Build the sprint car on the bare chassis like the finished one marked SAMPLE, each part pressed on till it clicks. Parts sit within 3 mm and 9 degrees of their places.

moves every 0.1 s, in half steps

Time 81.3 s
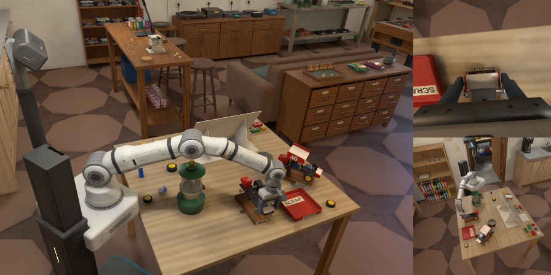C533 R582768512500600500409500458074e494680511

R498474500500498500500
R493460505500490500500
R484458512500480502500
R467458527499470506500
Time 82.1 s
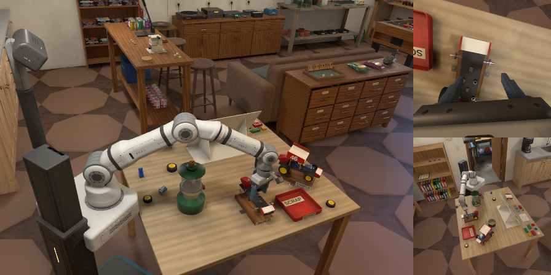C533 R568755523493600499429494430074e485663517

R415484568497460510500
R413492569499460510500
R413500569499460510500
R413510569499460510500
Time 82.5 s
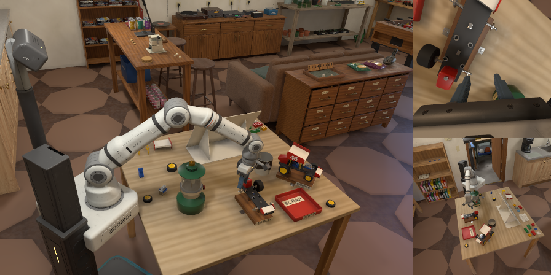C533 R551753538488599495452489413043e477652525

R415516568499460510500
R417526568499460510500
R416530566499460510500
R416536566501460508500
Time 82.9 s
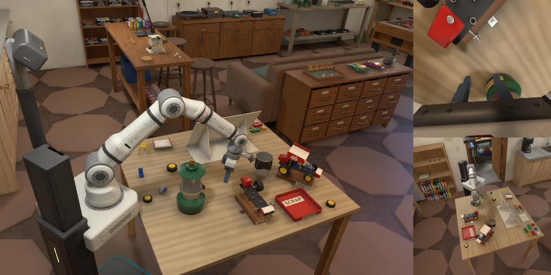C533 R533758552483598490480486403043e470647534

R414536564501460508500
R412536561501460508500
R411534555501460508500
R410530547501460508500
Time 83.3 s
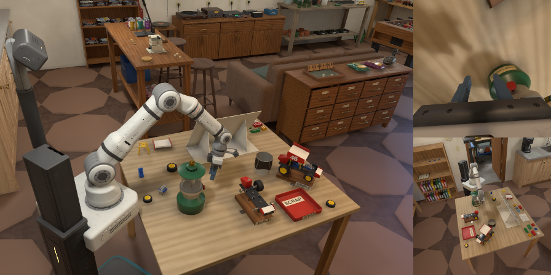C533 R518764563482597486506486401043e464645543

R407524539501460508500
R403518532501462508500
R402512522501462508500
R404508507503460508500
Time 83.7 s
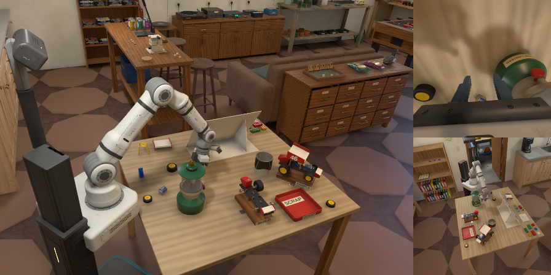C533 R496769572482596480537488408043e457642549

R404508495503460508500
R405508485501460510500
R406508475499460510500
R410510464499460510500
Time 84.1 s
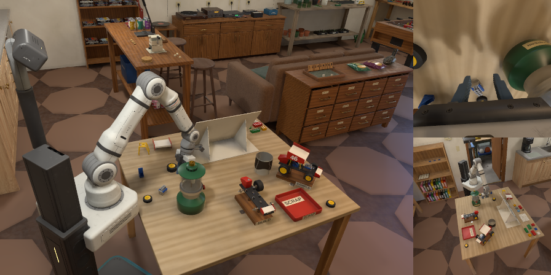C533 R477771569482595476563492422043e448637551

R413512458501462510500
R421514456502464512500
R432516459501468510500
R453514468499478508500
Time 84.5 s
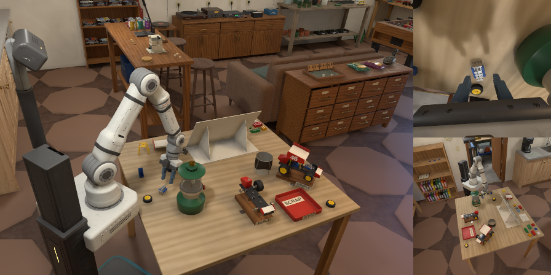C533 R460774561482595473581498441043e443633551

R471508480499486506500
R487504492
hold
hold
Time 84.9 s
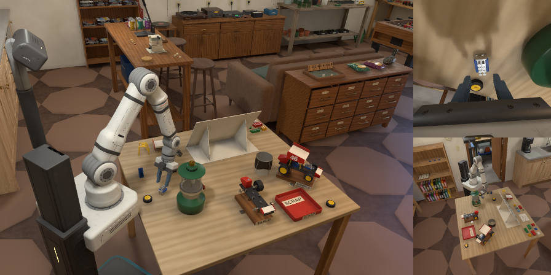C533 R456775558482594471584500446043e442633552

hold
R500514500
R500530498
R502548498
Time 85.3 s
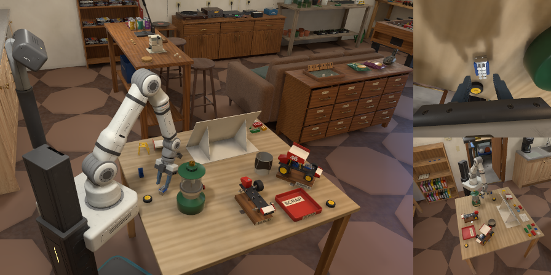C533 R456779558481594471584500446043e444635553

R502556500502498498500
R500548500
R500530500
R500514500
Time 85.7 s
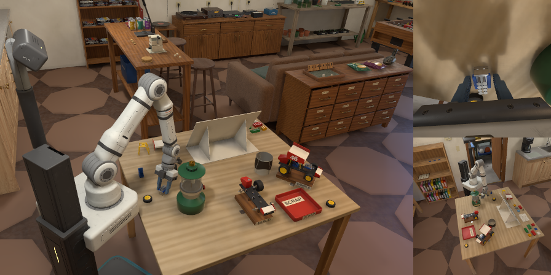C533 R456788558482594471585500447043e449642558

R500504500
hold
hold
R500500500500500500460
R500500500500500500460
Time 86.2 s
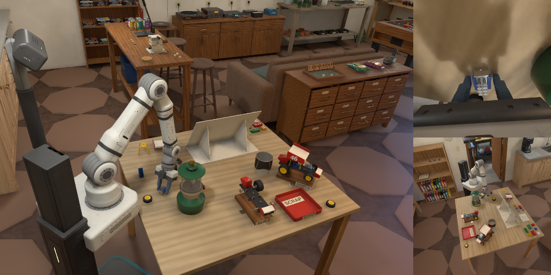C533 R456788558482594471585500447038e450642559

R500500500500500500460
R500500500500500500466
hold
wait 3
R500486500
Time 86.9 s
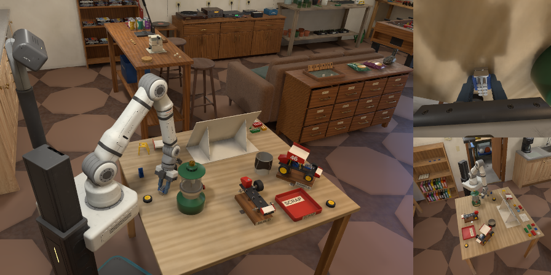C533 R456788558482594471585500447030e450643559

R502472500
R517450504498492502500
R536436511496482503500
R566434523496476503500
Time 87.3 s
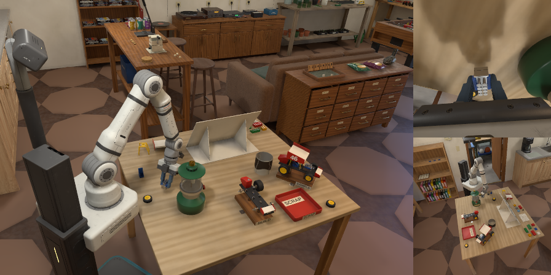C533 R461777560484594469589500454030e446637554

R589442528496476501500
R605450526498476500500
R610456521498476500500
R613462511498476500500
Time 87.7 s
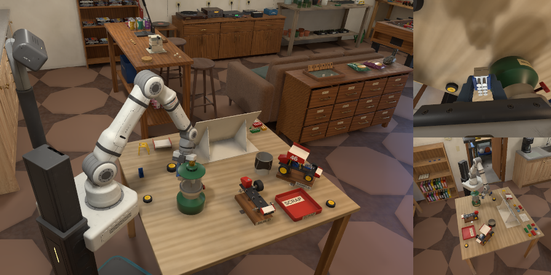C533 R480768564488593466595500468030e447636551

R617468502498478500500
R618472492500478498500
R617476482500478498500
R615480470500476500500
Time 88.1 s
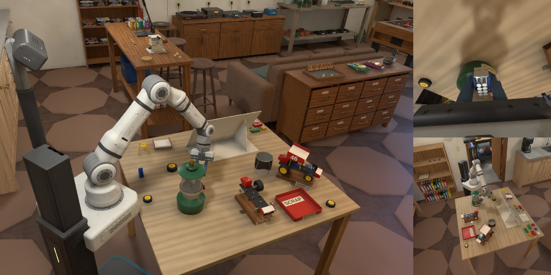C533 R507762562494593463599500485030e455640548

R614484462502476500500
R610484452502478500500
R608484447502478498500
R607486443500478498500
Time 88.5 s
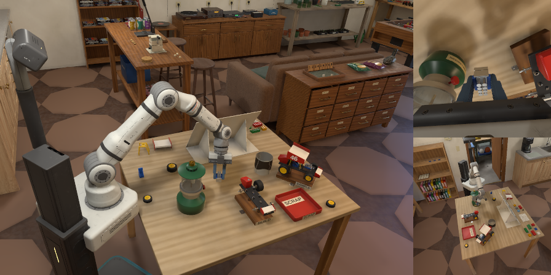C533 R529758552499593464600501501030e463644542

R605486441500478498500
R605486441502476498500
R603484439502476498500
R605484439500476498500
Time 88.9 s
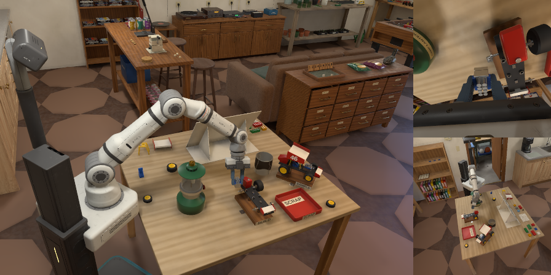C533 R551755539506594465599501517030e472650536

R605486439500476498500
R605488439502474498500
R599492442502474498500
R579510455500474498500
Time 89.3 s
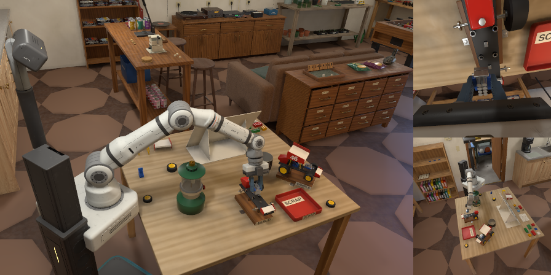C533 R571753527512594467594500535030e481658529

R550530471500478500500
R524536487500486500500
R508532497
R500518502
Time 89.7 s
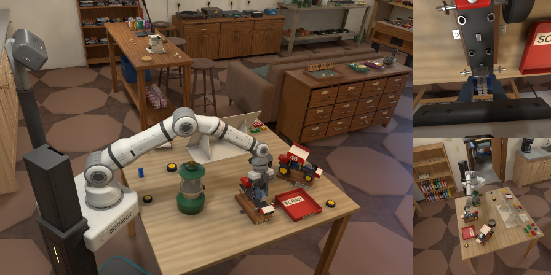C533 R576760524515594468591500542030e485664527

hold
hold
hold
R500510500
R500522500
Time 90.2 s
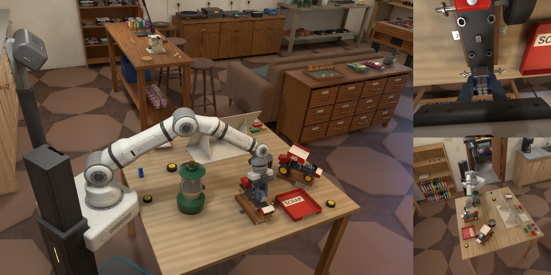C533 R576761524515594468591500542030e485665527

R500526498
R500522500
R500518500
R500516500
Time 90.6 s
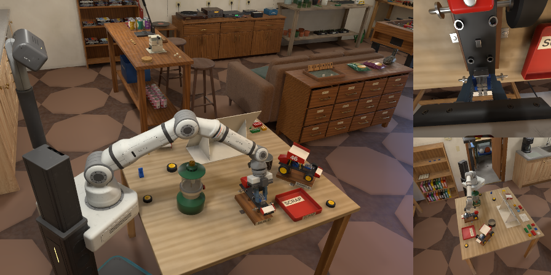C533 R576766524515594468591500542030e486667527

R500510498
hold
hold
R502512498
R501522496502500500500
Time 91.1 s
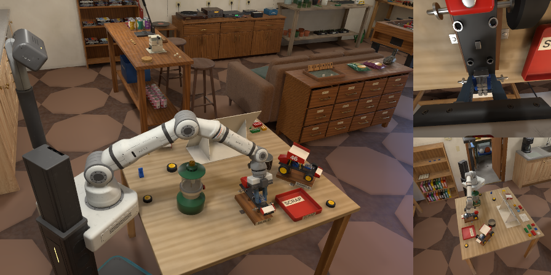C533 R576767524515594469591500542030e487668527

R501530496
R501536494
R501538494
R501536494501500504500
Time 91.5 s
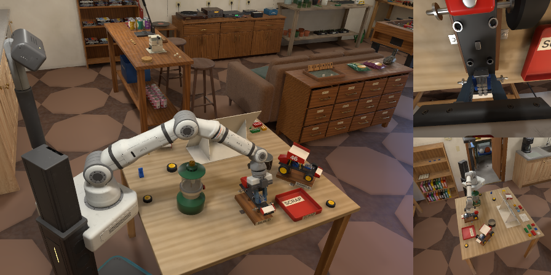C533 R576767524516594469590499543031e487668527

R501522496500500502500
R500508498498500502500
R500502498498500500500
R500496498
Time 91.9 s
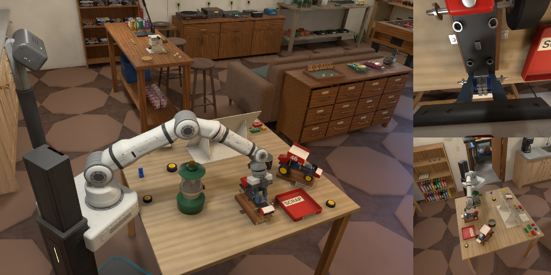C533 R576767524515594469591499543030e487668527

hold
hold
R500498500500500500510
R500500500
hold
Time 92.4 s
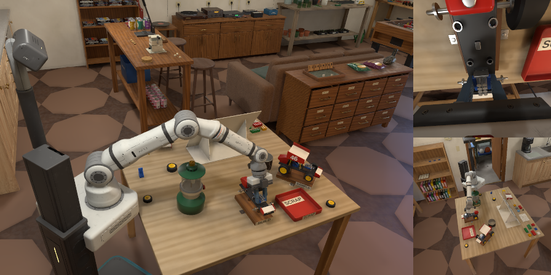C533 R576767524515594469591499542033e487668527

hold
hold
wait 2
R500488500
R498474500500500500529
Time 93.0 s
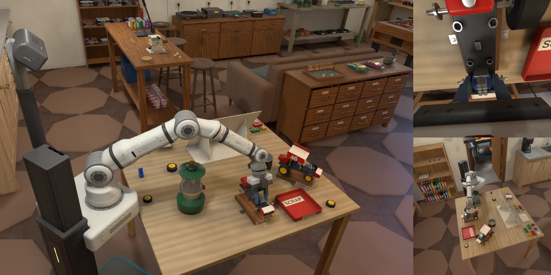C533 R576766524515594469591499543040e486667527

R492452503498502498500
R481442509494504499500
R454448529490508497500
R424464547486510498500
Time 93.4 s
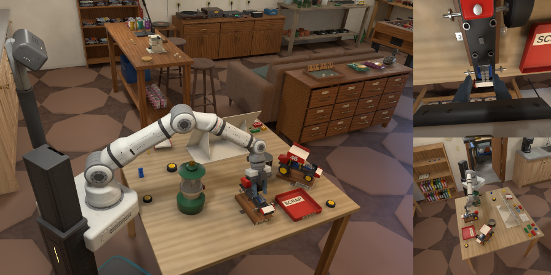C533 R572756527515593465592500540040e482660529

R405478558486508498500
R401484560488508498500
R399492560490508497500
R399494560488508498500
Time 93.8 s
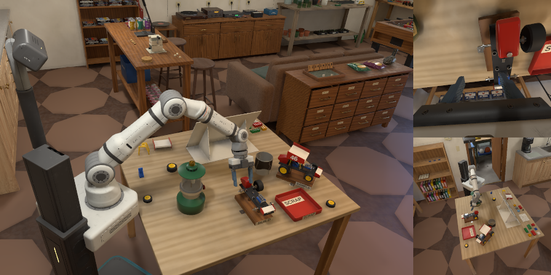C533 R552753539515589456594501534069e471649537

R401498560488506500500
R401500560490506499500
R401504560492506497500
R399502560490506497500
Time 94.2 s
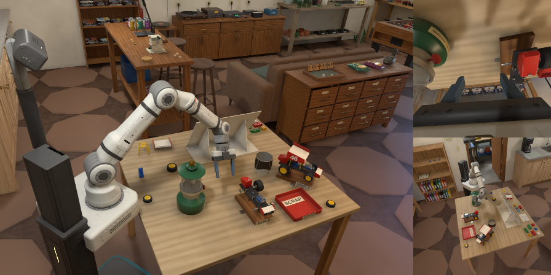C533 R532753552515585449595501531069e461644546

R399504558490506497500
R399506558490506497500
R399508557492506497500
R401512556489504495500
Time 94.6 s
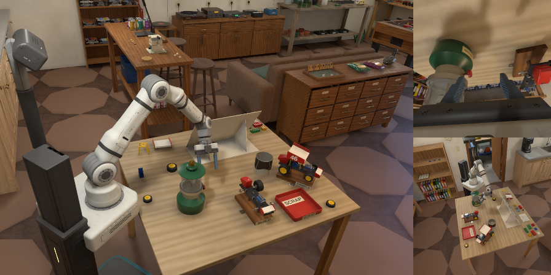C533 R511754564515580442596501527069e452641555

R403516558489506495500
R404520562487506496500
R406524566488508498500
R410528567488508498500
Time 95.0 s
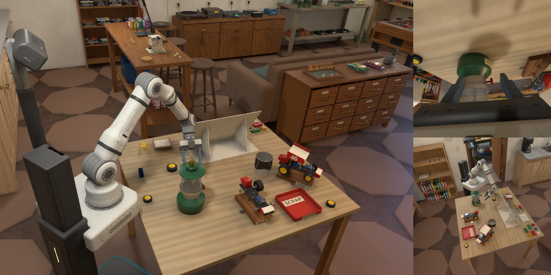C533 R492758577516574435597500523069e444644567

R417536572486510498500
R423542573484512498500
R430548576482512499500
R436550576482512499500
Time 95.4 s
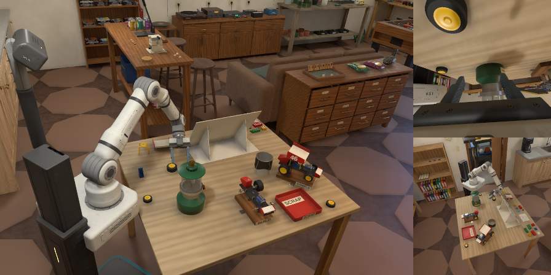C533 R476766592512566426599500515069e439657582

R441548569484512498500
R448544560486510498500
R461532542490508499500
R476520528494504499500
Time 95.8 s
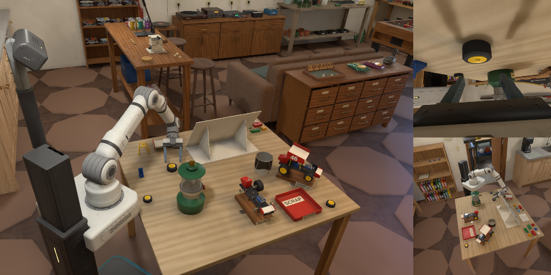C533 R465775605507557418600500508069e435673594

R489508512
hold
hold
R502500500
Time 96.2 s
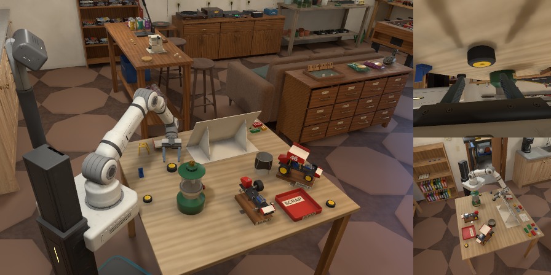C533 R464776606507556418600499508069e435675595

R502502500
R502512498
R503526495
R503542495
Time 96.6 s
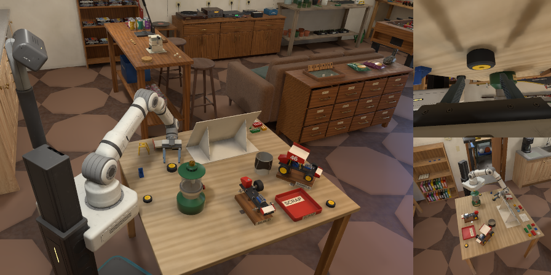C533 R464778606507556418600500508069e435677596

R502550498
R500542500
R500528500
R500512500
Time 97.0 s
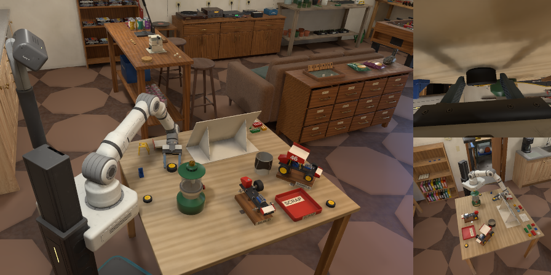C533 R464787606507556418600500508069e436683598

R500504500
hold
hold
R500500498500500500460
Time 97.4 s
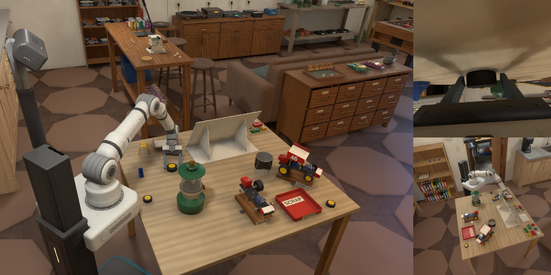C533 R464787606507556418600500508069e436684598

R500500498500500500460
R500498500500500500460
R500498500500500500460
R500500500500500500490
R500500500500500500490
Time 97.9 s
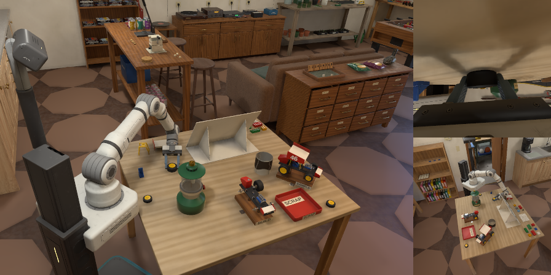C533 R464787606507556418600500508055e436684598

R500500500500500500490
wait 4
R500486500
R500474500
R504468499507502495500
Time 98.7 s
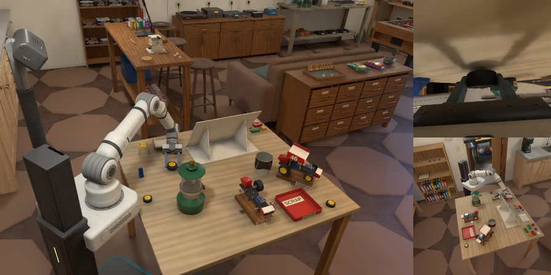C533 R464784606507557418600499508055e436682597

R512470496515502490500
R525476492524500485500
R537486489532500481500
R550494485535500479500
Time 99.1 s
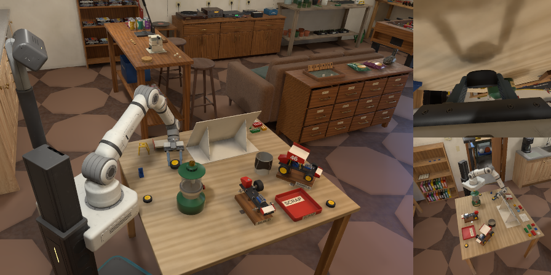C533 R470780604514570429599487506055e436670592

R562498479535500479500
R569500476533500479500
R573500474533500479500
R577500473535500479500
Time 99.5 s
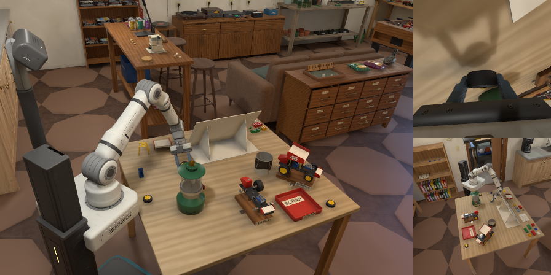C533 R485780599525582448596471501055e441659583

R581500471535502479500
R583498470535502479500
R581498471536502481500
R579496473536502483500
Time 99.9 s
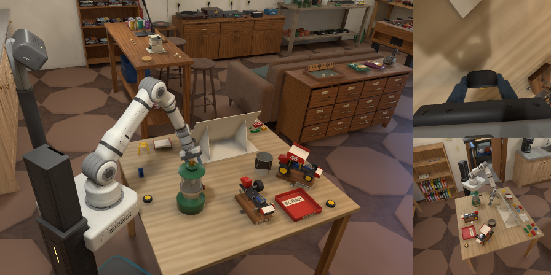C533 R501780593536588469591459490055e447652572

R581494475536502485500
R586492478537502487500
R588490482539502489500
R591486483539504491500
